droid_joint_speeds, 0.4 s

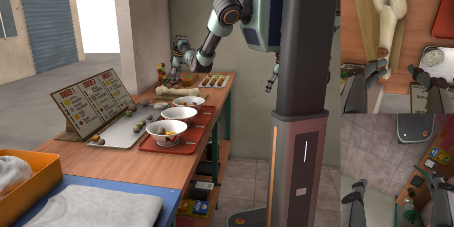R joints -2 -4 117 -4 -114 -92, 389 -223 917, 0 0 -100, 0 100 0, 126, tips 0 -75 146, 12 74 147, -12 74 147. L joints 35 9 75 -2 -99 -35, 627 347 980, 18 18 -97, -86 50 -7, 44, tips 0 31 146, 12 -30 147, -12 -30 146. Torso joints 821. Base. Camera -1089 731 1380, 92 -19 -33, -22 -97 -5

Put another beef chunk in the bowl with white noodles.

[0.00, 0.00, 0.01, 0.00, 0.00, 0.00, 0.00, 0.000, 0.000, 0.000, 0.000, 0.000, 0.000, 0.000, 0.000, 0.000, 0.51, -0.09, -0.94, -0.27, 0.52, -0.37, 0.65, 0.000, 0.000, 0.000, 0.000, 0.000, 0.000, 0.000, 0.000, 0.000, 0.000, 0.000, 0.000, 0.000]
